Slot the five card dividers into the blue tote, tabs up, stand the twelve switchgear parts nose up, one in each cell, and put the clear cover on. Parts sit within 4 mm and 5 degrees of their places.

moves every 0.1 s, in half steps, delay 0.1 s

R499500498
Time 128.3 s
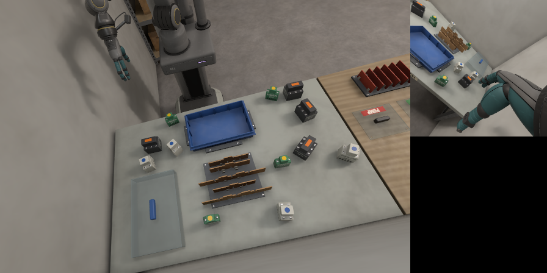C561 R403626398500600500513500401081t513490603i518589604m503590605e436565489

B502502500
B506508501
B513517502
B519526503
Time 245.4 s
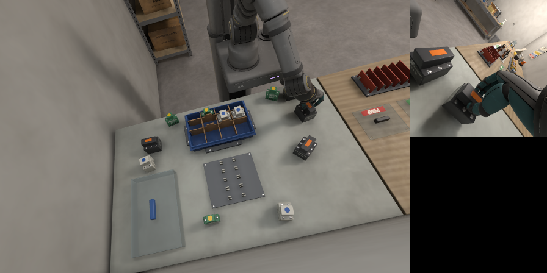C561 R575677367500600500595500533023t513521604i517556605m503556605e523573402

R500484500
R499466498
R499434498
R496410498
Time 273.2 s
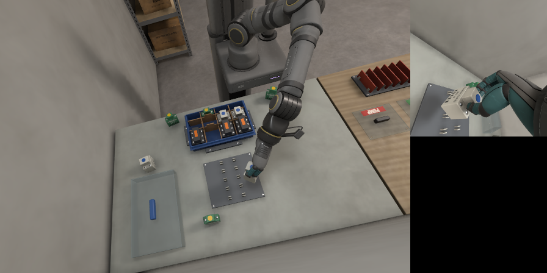C561 R510654301471596500456487411023t513521604i517556605m503556605e556594397

R415496597501544502500e526502526
R415496597501544502500e523504521
R416496596500542500500e519506516
R417496597500542500500e512504513
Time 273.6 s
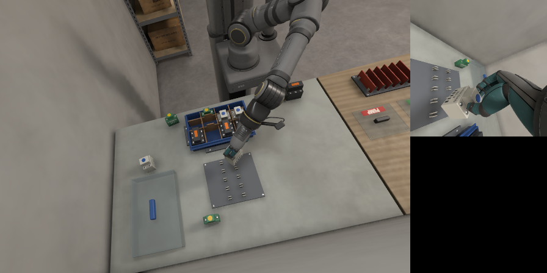C561 R496654317472596507436487424023t513521604i517556605m503556605e560593402

R417494597500542500500
R416494598501542502500
R415494597501542502500
R415496597501542502500
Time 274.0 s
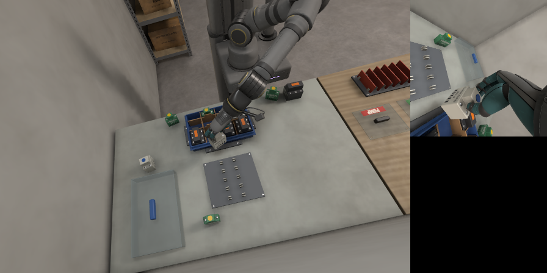C561 R482653334474596513420486442023t513521604i517556605m503556605e562593404

R416496596500542500500
R416494596500542500500
R419496593502542499500
R430508583503536500500
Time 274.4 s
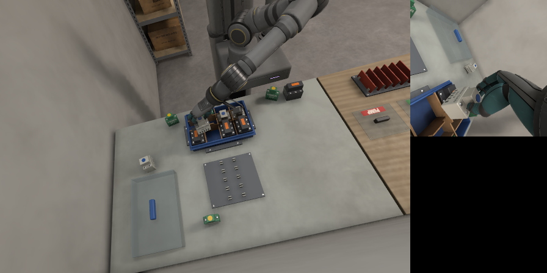C561 R468652350478596519408486463023t513521604i517556605m503556605e561593402

R442522567501530502500
R463538541501518502500
R483544520
R495534506
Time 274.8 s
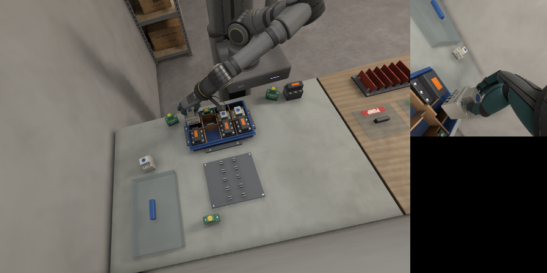C561 R459657361482596523403487478023t513521604i517556605m503556605e558594398

R498518501
Rt500518495
hold
hold
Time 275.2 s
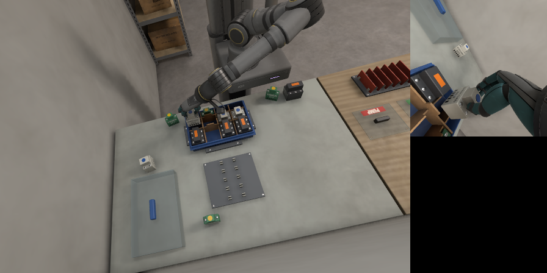C561 R458660361482596523403486479023t512521604i517556605m503556605e557596396

hold
hold
hold
R502512496503500500500
R502528493506500501500
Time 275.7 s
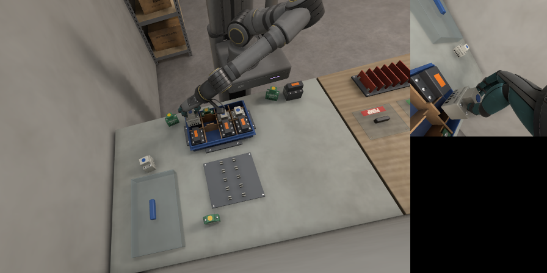C561 R458660361482596523403486479023t512521604i517556605m503556605e557596396

R502548493
R499560496
R499560498
R500554500
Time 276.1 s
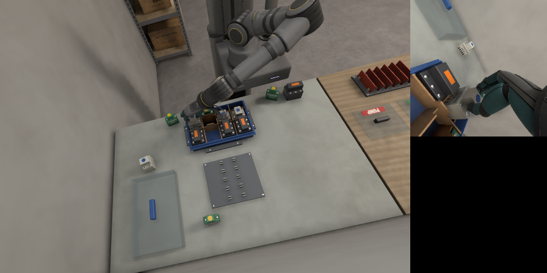C561 R459668361481595525403486478023t512521604i517556605m503556605e557599393

R498544501
R498536501
R498522501t502519494m501493497
hold
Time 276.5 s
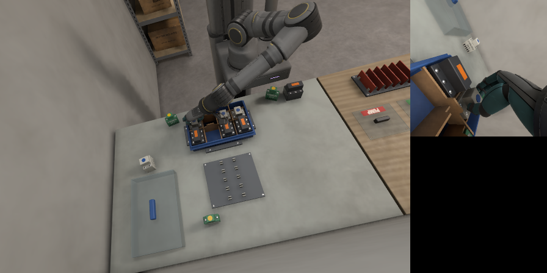C561 R459676361481595525403487478023t512521604i517556605m503556605e556602390

hold
hold
R499500498t501509498i500494498m500496499
R499498498t500500501i500499500m499500500
Rt500499500i500501500m500501500
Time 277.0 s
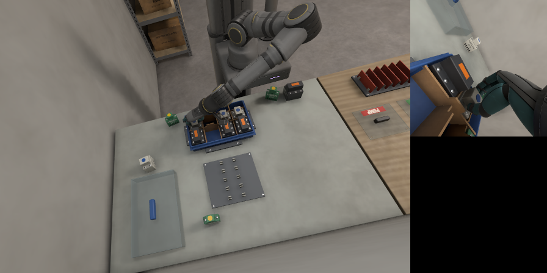C561 R459676361481595525403487478024t512520604i517556605m504557605e556603390

R499494498t500499500i500502500m500502500
R500478500t500499500i500502500m500502500
R496458501t500498500i500503500m500503500
R474446512499496496500t501493500i500508500m500507500
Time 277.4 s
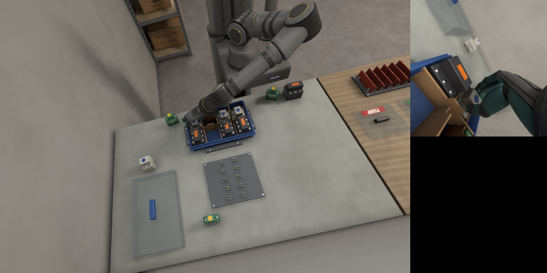C561 R459674361481595525403486478028t512518605i517558606m503559605e556602390

R446446524500494493500t501495500
R414462538501490487500
R394482548501486484500
R382496551501486484500
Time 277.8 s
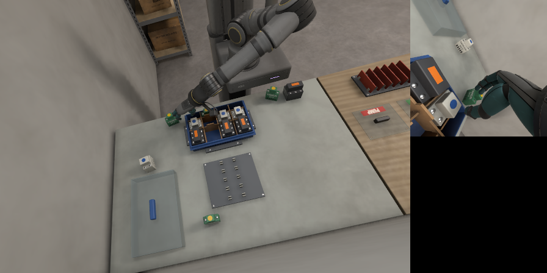C561 R447667366486596525404493474040t512513605i517566606m503566606e544590391

R384504552501486484500
R411516540500490490500
R443528527500492493500
R474528512
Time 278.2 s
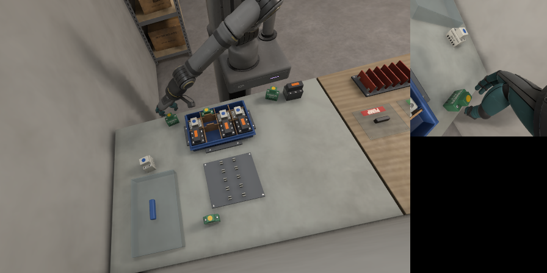C561 R431669373491597525406500467041t512513605i517566606m503566606e523581392

hold
R497506500
hold
hold
R500514500t500505500i500497500m500497500
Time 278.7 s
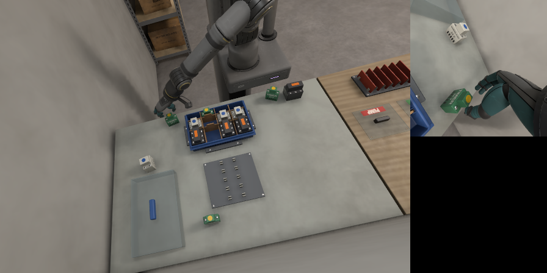C561 R430671373492597524406500466041t512513605i517566606m503566606e520581391

R499526498t500507500i500495500m500494500
R500536500501502502500i500494500
R499536498t500505500i500494500m500494500
R500526500t500505500i500494500m500494500
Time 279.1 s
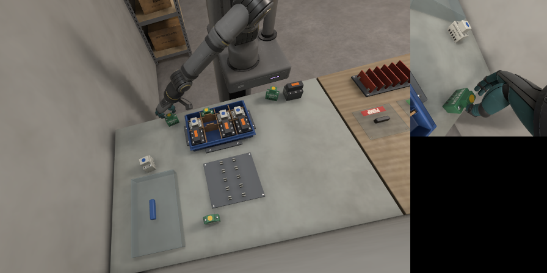C561 R430675373492597524406500466031t513518605i517562606m503561606e519583390

Rt500505500i500494500m500494500
Rt500501500i500498500m500499500
Rt501508498i500495499m500498499
Rt502516495i500491497m500495497
Rt502521493i500488496m500493497
hold
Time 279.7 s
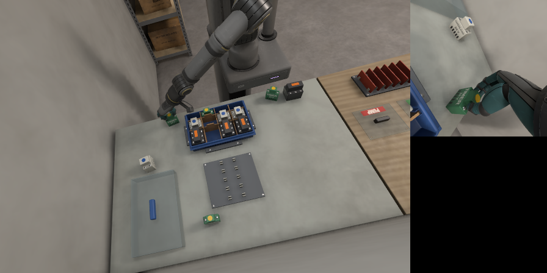C561 R430678373491596525406500467024t513521605i518557606m503558606e518584388

R500496500i499487496m501492498
R499482498
R499462498
R499430498
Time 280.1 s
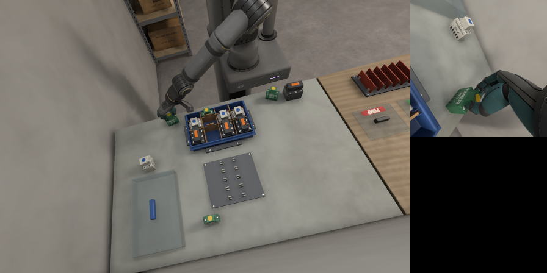C561 R430676374491596525406500467023t513522604i517557605m504557606e518584388

R504406499
R518396497500502500500
R538402497500506500500e570484531
R570432494500512500500
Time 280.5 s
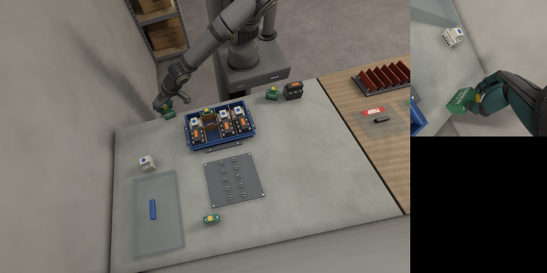C561 R431662373491597525405500467023t513522604i517557605m504557606e524580394

R600464491500518500500
R618488489500522500500
R616502490500522500500
R587520494500516500500
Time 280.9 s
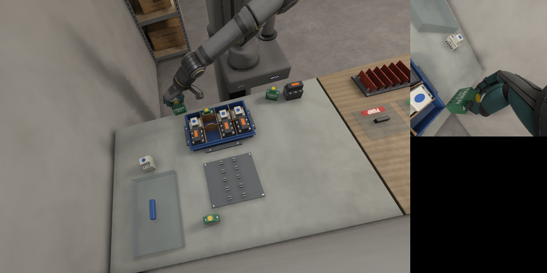C561 R447655372494597525403500477023t513522604i517557605m504557606e541582397

R552536497502510499500
R520532497
R506520498
hold
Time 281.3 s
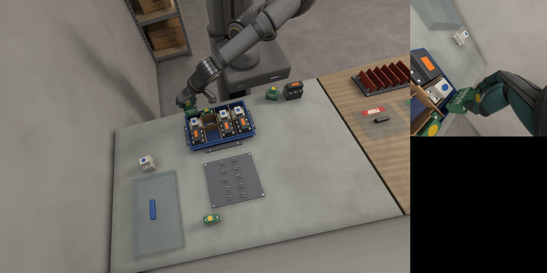C561 R456660372495597526402500482023t513522604i517557605m504557606e550587398

hold
hold
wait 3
R499510498502498503500
R497526500505496506500
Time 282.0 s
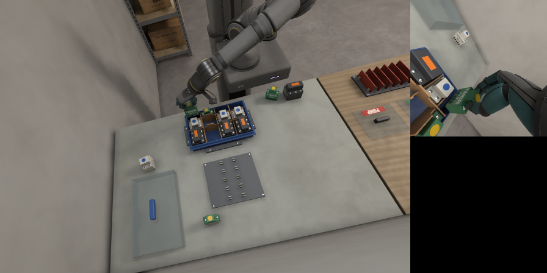C561 R456660372496597526402500482023t513522604i517557605m504557606e550587398

R498546501505496506500
R498560501
R500564500
R500558500
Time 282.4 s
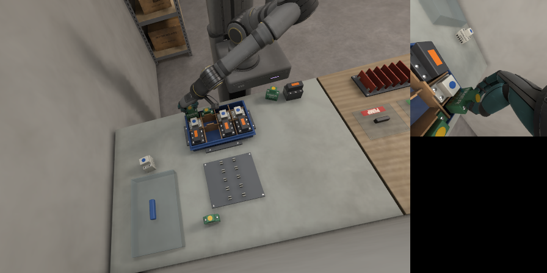C561 R456668372492596528402497481023t513522604i517557605m504557606e551590395

R502548499
R502538499
R500524500
hold
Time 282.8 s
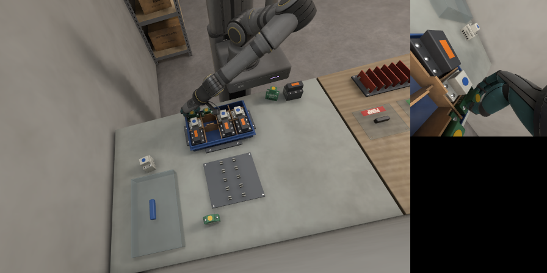C561 R456676372492596528402497481023t513522604i517557605m504557606e549593391

R499502498
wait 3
Rt500510498i500493499m500496499
Rt501500500i500499500m500499500
R500498500t500499500i500501500m500501500
R500494500t500499500i500502500m500502500
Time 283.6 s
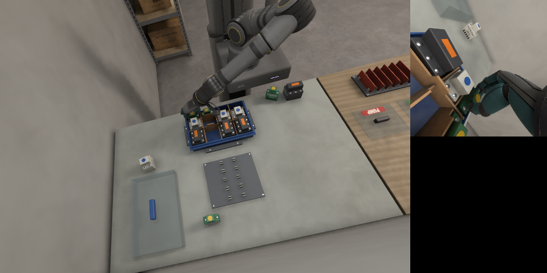C561 R456677372492596528402497480025t513520605i517558606m504558606e549593391

R500476500t500499500i500502500m500502500
R499458498t500498500i500503500m500503500
R499442498t500492500i500507500m500507500
R500438500t500493500
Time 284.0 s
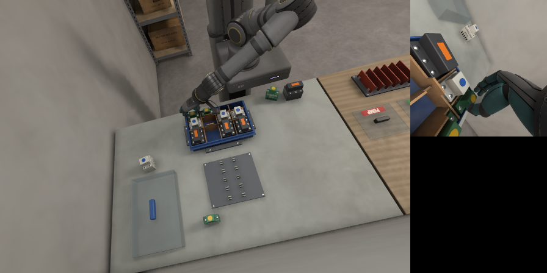C561 R456672372492596528402497480030t513519605i517561606m504561606e550592392

R500454500t500495500m500504499
hold
hold
hold
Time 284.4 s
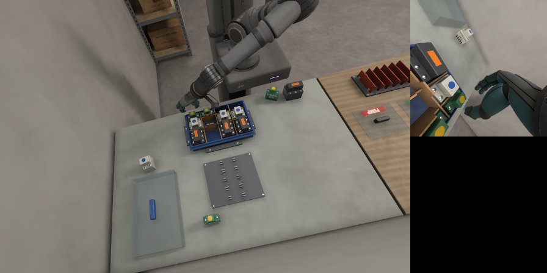C561 R456665372492596527402497480041t512513605i517566606m504566605e551589396

hold
B500497500
B500489500
B500478500
B500466500
